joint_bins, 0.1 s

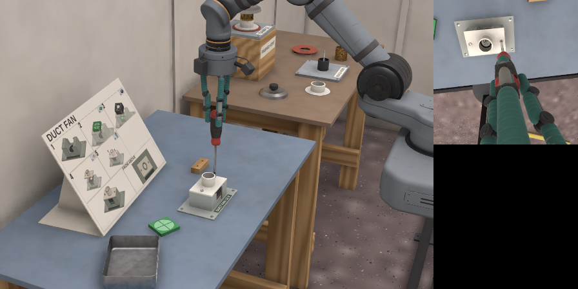R joints 20 -16 40 82 -19 68 -60, 637 -83 1060, 1 0 -100, 62 -79 0, 31. Torso joints 876. Base. Camera 2 1384 1792, 35 -82 -45, -91 -40 2

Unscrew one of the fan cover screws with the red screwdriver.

132 123 129 126 128 129 86 0 128 128 128 128
